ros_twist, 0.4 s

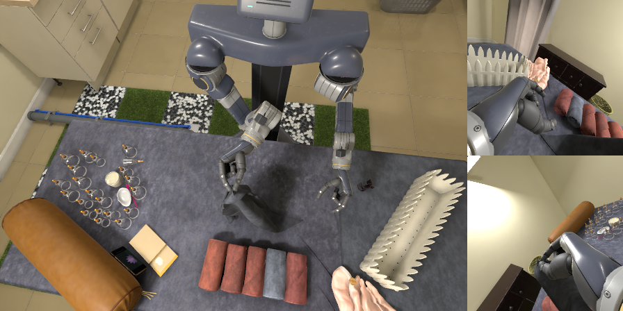R 466 -62 457, 94 18 -27, 19 -98 0, 0, tips 15 41 123, 16 55 124, 7 45 63, -10 43 56, -22 42 51. L 408 265 203, 67 -55 -50, -64 -77 0, 36, tips 15 -11 124, 15 -82 125, 6 -44 74, -10 -40 66, -22 -39 60. Camera 653 18 1135, -38 -13 -92, -16 99 -7

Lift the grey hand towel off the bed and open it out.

right_twist: {linear: {x: 0.071, y: 0.035, z: 0.200}, angular: {x: 0.04, y: -0.19, z: -0.30}}
right_gripper: {position: 0.000}
right_thumb: {thumb_x: 0.000, thumb_y: 0.000, thumb_z: 0.000}
right_index: {index_x: 0.000, index_y: 0.000, index_z: 0.000}
right_middle: {middle_x: 0.000, middle_y: 0.000, middle_z: 0.000}
right_ring: {ring_x: 0.000, ring_y: 0.000, ring_z: 0.000}
right_little: {little_x: 0.000, little_y: 0.000, little_z: 0.000}
left_twist: {linear: {x: 0.004, y: -0.038, z: -0.027}, angular: {x: 0.00, y: 0.00, z: 0.00}}
left_gripper: {position: 0.036}
left_thumb: {thumb_x: 0.000, thumb_y: 0.000, thumb_z: 0.000}
left_index: {index_x: 0.000, index_y: 0.000, index_z: 0.000}
left_middle: {middle_x: 0.000, middle_y: 0.000, middle_z: 0.000}
left_ring: {ring_x: 0.000, ring_y: 0.000, ring_z: 0.000}
left_little: {little_x: 0.000, little_y: 0.000, little_z: 0.000}
